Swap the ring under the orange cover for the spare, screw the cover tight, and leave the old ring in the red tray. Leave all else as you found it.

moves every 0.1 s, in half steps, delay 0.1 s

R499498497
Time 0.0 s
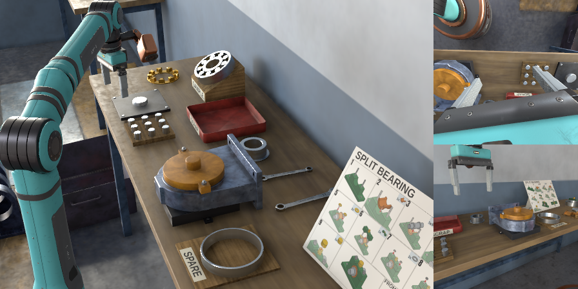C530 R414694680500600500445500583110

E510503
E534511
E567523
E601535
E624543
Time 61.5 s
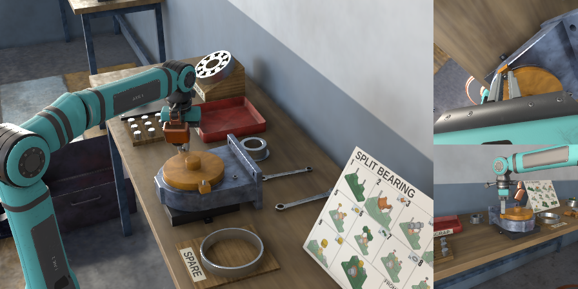C530 R465729647500600500600500497012

R498496498500356500500
R499496498500354500500
R499496497500352500500
R498496499500352500500
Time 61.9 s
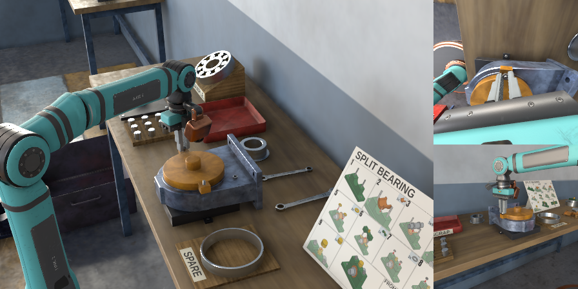C530 R464729647500600500572500569012

R499496498500352500500
R499496498500352500500
R499496498500352500500
R500496500502352500500
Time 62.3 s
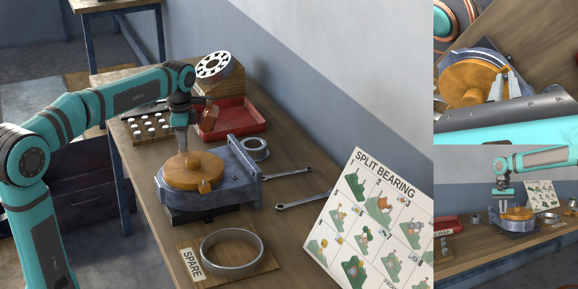C530 R464729647500600500498500600012

R500496500502352500500
R500496500502352501500
R500496500502352501500
R500496500500352500500
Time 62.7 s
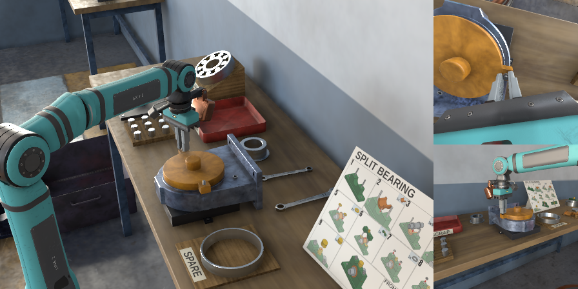C530 R464729647500600500418500557012

R500496500500352500500
R498496501502352499500
R498496500502352500500
R498496500502352500500
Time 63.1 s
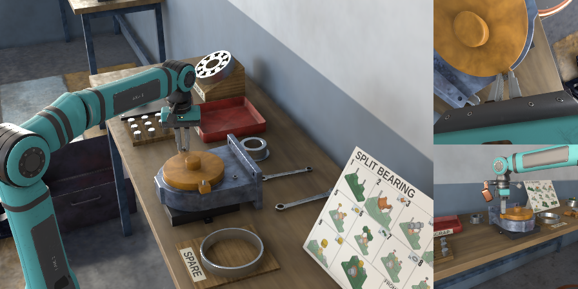C530 R465729647500600500401500489012

R498496500500352502500
R498496499499352502500
R497496500499352502500
R497496500501352501500
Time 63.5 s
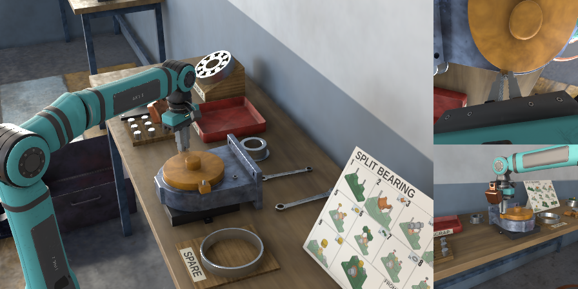C530 R465729647500600500442500419012

R497496499501352502500
R497496499501362502500
R498496498500402500500
hold
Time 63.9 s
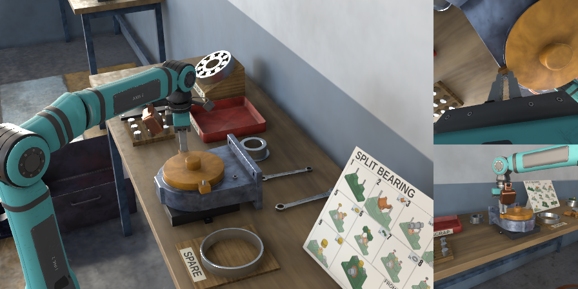C530 R465728647500600500518500402012

hold
hold
hold
R498496499500500500510
